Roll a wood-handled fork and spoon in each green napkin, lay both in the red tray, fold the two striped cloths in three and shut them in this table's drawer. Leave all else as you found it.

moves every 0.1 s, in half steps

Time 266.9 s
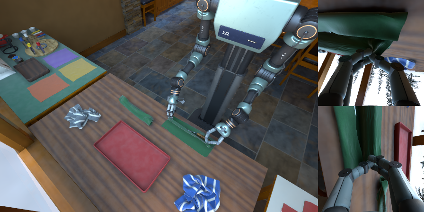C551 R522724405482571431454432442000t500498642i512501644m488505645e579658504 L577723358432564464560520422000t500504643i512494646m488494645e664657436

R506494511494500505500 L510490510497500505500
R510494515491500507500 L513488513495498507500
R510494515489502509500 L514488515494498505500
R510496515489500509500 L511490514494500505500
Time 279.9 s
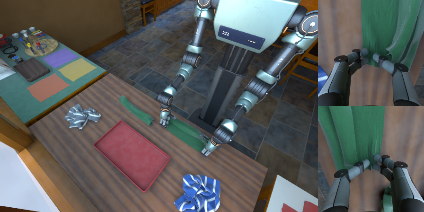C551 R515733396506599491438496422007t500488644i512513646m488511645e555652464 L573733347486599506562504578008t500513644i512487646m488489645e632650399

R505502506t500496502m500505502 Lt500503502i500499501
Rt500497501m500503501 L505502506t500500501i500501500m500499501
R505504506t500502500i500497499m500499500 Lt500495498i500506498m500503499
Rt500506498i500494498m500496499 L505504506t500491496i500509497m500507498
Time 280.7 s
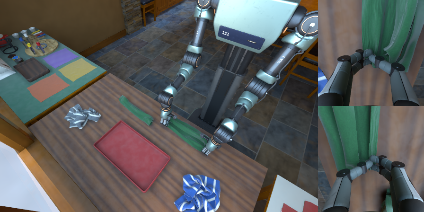C551 R516734397506599490438496422000t500495641i512505643m488506643e556653466 L574734349486599506562504578000t500503641i512495643m488495643e633651401

R504500505t500510495i500493497m500491497 L504500505i500505498m500505498
R504500505t500511495 Lt500492496i500507497m500507497
Ri500492497m500490497 L502500503t500490495i500509496m500509496
R502500503 L502500503t500489494i500510496m500510496
Rt500512494i500491497
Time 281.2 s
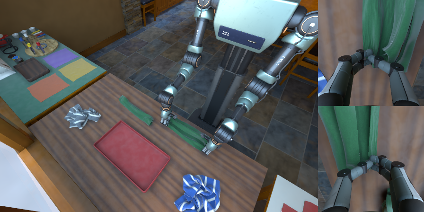C551 R516734398506599490438496422000t500496642i512505643m488506644e557653466 L574734349486599507562504578000t500502641i512497643m488496643e634651401

Rm500489495
R502502503t500513493i500491496 Li500509496
Ri500490496 Lm500510496
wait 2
R502500503497500500500m500488495 L502498503500500503500t500489495
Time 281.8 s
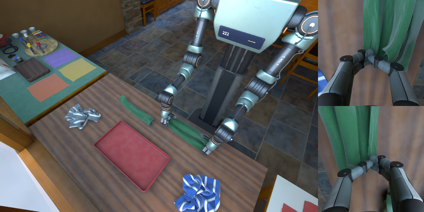C551 R516734398506599490438496422000t500496642i512504644m488506644e557653467 L574734349486599506562504578000t500501641i512499643m488497643e634651401

R504498505494500499500t500513493 L504496505499502506500
R502492506493500501500 L505492503496502508500
R502488506491500502500 L505486503496500508500t500489494i500509496m500511495
R502482506491500502500t500511495i500493497m500490496 L504482505496500508500t500491495i500507497m500510496
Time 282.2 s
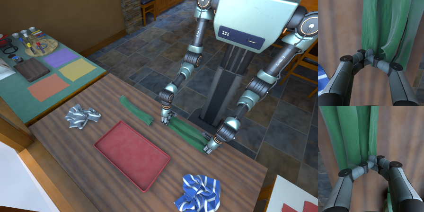C551 R517732399506599485438492422000t500499641i512501643m488505644e558655470 L575732350481598505562509578000t500500641i512499644m488496644e637653404

R502478506491498502500t500503499i500499499m500495498 L504478505496500508500t500497499i500503499m500505499
R502476506491498502500t500501500i500500501m500496499 L505478506496500508500t500498500i500502500m500504499
R502476506491500502500 L507476505498500507500t500495498i500504498m500506497
R502484503i500499500 L505484503498500504500t500492496i500507497m500509496
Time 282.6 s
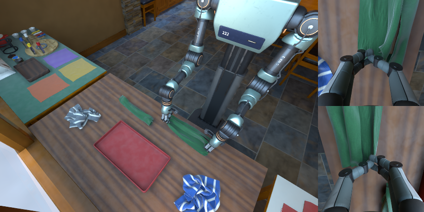C551 R517728399505598479438486422000t500498642i512503645m488505645e561656474 L575728350476597503562513577000t500501642i512498645m488496645e640655408

Rt500502499i500498499 Lt500489494i500509495m500511495
Rt500503499m500496498 Lt500488493i500511495m500513494
Lt500487492i500511494m500513494
Lt500490494i500509495m500511495
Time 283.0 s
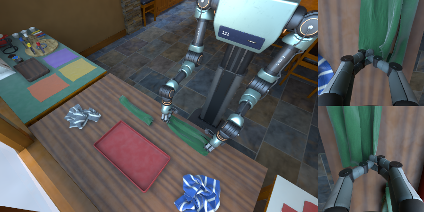C551 R517728399505598479438486422000t500498642i512503644m488505645e561656475 L575728350476597502562514577000t500500642i512499644m488497645e641655408

L500498500500500497500t500494496i500505497m500507497
Rm500495498 L496498498t500502500i500498500m500500499
L493498495502500496500t500513503i500488503m500490502
L492500493502500496500t500511503i500490503m500493502
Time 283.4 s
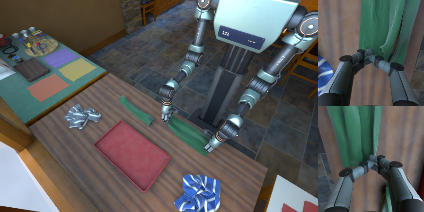C551 R517727399505598479438486423000t500498642i512503644m488505645e561656475 L574728349478597503562512578000t500506643i512494645m488493646e639654407

L492500493502500493500t500516503i500485503m500488502
R501498502 L495502497502500493500t500506501i500494501m500495501
L495500497501500494500t500508501i500492500m500492500
L498502497502500496500t500503501i500497500m500496500
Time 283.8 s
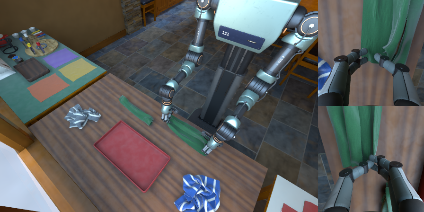C551 R517728399505598479438486422000t500498642i512503644m488505645e561656475 L573728348482598504563508578017t500518645i512484647m488484647e636653404

L498502497502500496500t500506501i500494500m500493500
L499504498501500494500t500502500i500498500m500497500
L497504500501500494500t500505500i500495500m500494500
L498504501502498496500
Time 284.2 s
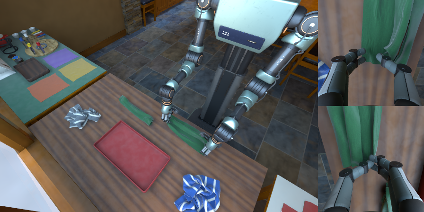C551 R517728399505598479438486422000t500498642i512503644m488505645e561656475 L572730348486599506563505578026t500522646i512479647m488479647e633651402

L500506500502498496500
L503510500
L503512500
L503512500
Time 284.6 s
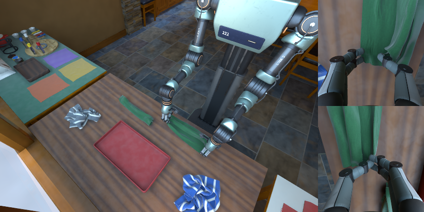C551 R517728399505598479438486422000t500498642i512503644m488505645e561656475 L573732348487599506562503578031t500524646i512477647m488476647e632650400

L500508500
L501506502
L501504502
L502504503499500498500t500499500m500501500
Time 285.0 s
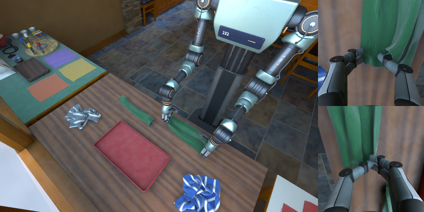C551 R517727400505598479438486423000t500498642i512503644m488505645e561656475 L572733348487599506562503578031t500524646i512477647m488476647e632650399

hold
Lt500498500i500501499m500502500
hold
Lt500497500i500502500m500503500
L502504503t500496499i500504499m500504499
L504506505t500491497i500508498m500507498
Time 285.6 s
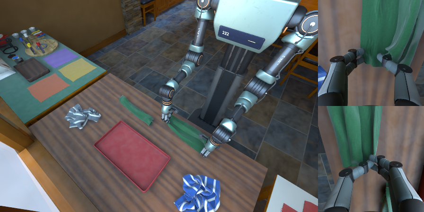C551 R517728399505598479438486423000t500498642i512503644m488505645e561656475 L572733348488599506562503578027t500522646i512479647m488478647e631650399

Lt500486495i500512497m500511497
L505504506t500486495i500510497m500511497
L505502506501500502500i500508498m500509498
L505500506t500496499i500504499
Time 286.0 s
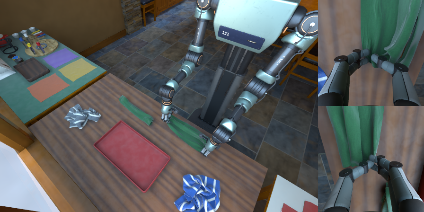C551 R517728399505598479438486422000t500498642i512503644m488505645e561656475 L573734348487599506562503578002t500508640i512490644m488489643e632650400

Lt500501501i500500501m500501500
L504500505t500506504i500495502m500497502
L504500505t500510505i500492503m500494503
L504500505t500508504
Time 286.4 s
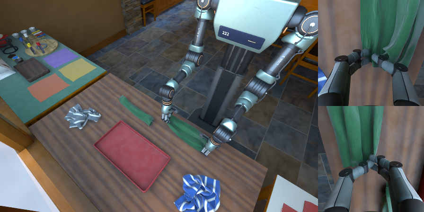C551 R517727399505598479438486422000t500498642i512503644m488505645e561656475 L573734349487599506562504578006t500511643i512488645m488489644e633650400

L505500506t500506503m500494504
Li500500501m500496503
L505504506m500497502
L505504506t500502501i500502500m500499501
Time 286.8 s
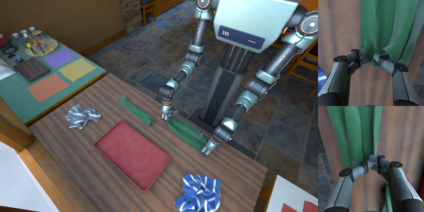C551 R517727399505598479438486423000t500498642i512503644m488505645e561656475 L573733349487599506562504578012t500515645i512484647m488487646e633651401

Lt500498500i500502499m500501500
L506506508t500494498i500504498m500504499
Lt500490496i500507497m500508497
L506504508t500489495i500508497m500510497
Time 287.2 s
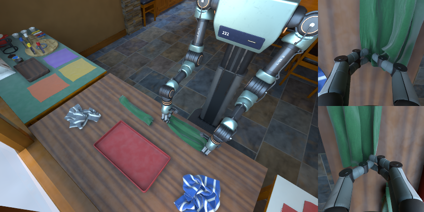C551 R517728399505598479438486423000t500498642i512503644m488505645e561656475 L574733349487599505562504578004t500510643i512489645m488488645e633651402

L506504508t500490495i500508497m500510497
L505502506501500502500t500492497i500507498m500507498
Lt500495498
Lt500495498m500506498
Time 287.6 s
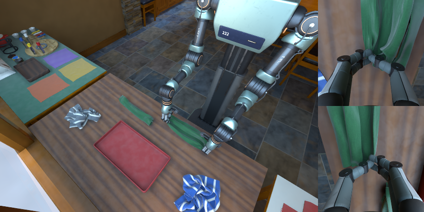C551 R517727399505598479438486422000t500498642i512503644m488505645e561656475 L574734350486599506562504578000t500503641i512495643m488493644e634652402

L504502505t500495498m500507498
L505502506t500494498i500504499
Lt500490495i500507497m500511496
Lt500489495i500508497m500512496
